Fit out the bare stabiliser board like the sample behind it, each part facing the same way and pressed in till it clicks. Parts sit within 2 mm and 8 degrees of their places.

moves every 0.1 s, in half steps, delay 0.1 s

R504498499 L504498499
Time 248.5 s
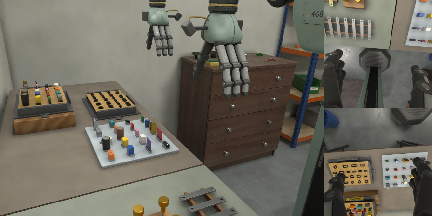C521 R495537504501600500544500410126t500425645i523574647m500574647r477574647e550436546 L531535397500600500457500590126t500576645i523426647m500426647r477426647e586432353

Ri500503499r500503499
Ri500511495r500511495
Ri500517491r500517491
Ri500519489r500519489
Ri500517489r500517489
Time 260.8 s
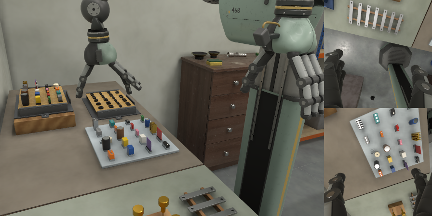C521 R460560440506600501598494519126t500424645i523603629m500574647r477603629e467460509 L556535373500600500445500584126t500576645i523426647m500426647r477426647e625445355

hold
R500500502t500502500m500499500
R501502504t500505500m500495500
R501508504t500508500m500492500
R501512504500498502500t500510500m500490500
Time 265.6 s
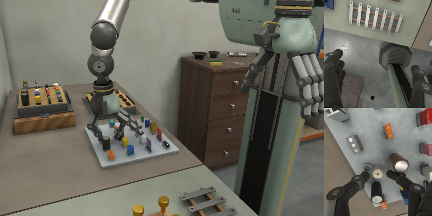C521 R462598439505600501598494519029t500476644i523603629m500523646r477603629e468483501 L556535373500600500445500584126t500576645i523426647m500426647r477426647e625445355

Rt500503501m500496501
Rt500503501m500496501
R503504504t500504500m500495500
R503504504t500504500m500494499
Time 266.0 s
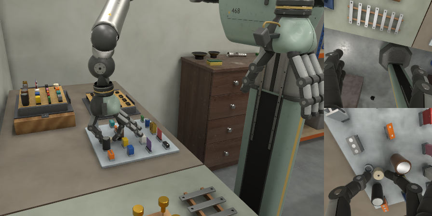C521 R461599439504600501598496519023t500478645i523603629m500519647r477603629e468483501 L556535373500600500445500584126t500576645i523426647m500426647r477426647e625445355

Rt500505500m500494499
R504502503m500499500
R504494503t500504499i500499501m500492497r500499501
R505482505t500514494i500495504m500477489r500495504
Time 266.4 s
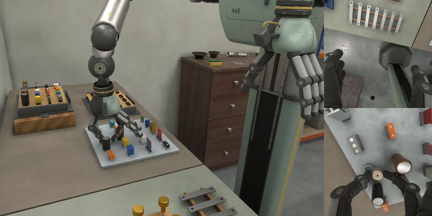C521 R462598439504600501598496519019t500481645i523603629m500517647r477603629e468483501 L556535373500600500445500584126t500576645i523426647m500426647r477426647e625445355

R503460504t500522489i500494505m500464479r500494505
R501442508500498498500t500525487i500494505m500462476r500494505
R502432530500496498500t500525487i500494505m500462476r500494505
R499428555500494500500i500494505m500462477r500494505
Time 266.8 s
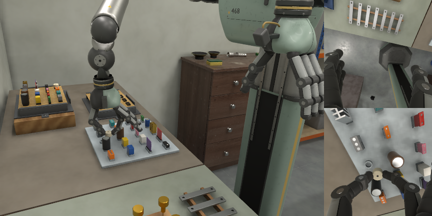C521 R462589440505600501598495521015t500483644i523597634m500515646r477597634e466475506 L556535373500600500445500584126t500576645i523426647m500426647r477426647e625445355

R496442579500494500500t500524488i500493505r500493505e485454573
R494454594500494500500i500493505r500493505e487458586
R495468603500494498500e490472596
R496478607500494498500i500495503r500495503e495480601
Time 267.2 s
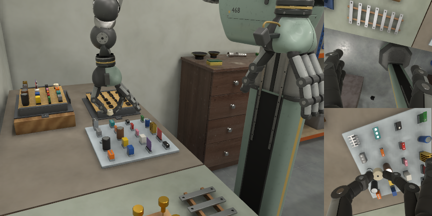C521 R460578457504600501597496525015t500483644i523590639m500515646r477590639e463467525 L556535373500600500445500584126t500576645i523426647m500426647r477426647e625445355

R494484608500494500500e501488599
R494488606500494500500e507500596
R494494608500494500500i500497501r500497501e512514603
R494496608500494500500
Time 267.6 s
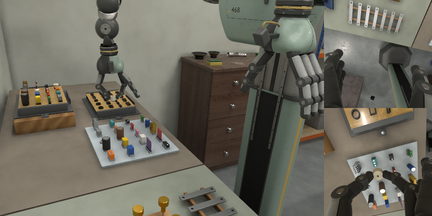C521 R458574480504600501595496530015t500483644i523585642m500515646r477585642e464466548 L556535373500600500445500584126t500576645i523426647m500426647r477426647e625445355

R494500606500494500500i500497502r500497502
R494502606500494500500i500495502r500495502
R494506606502494500500
R496506605500494500500i500498501r500498501e542530591
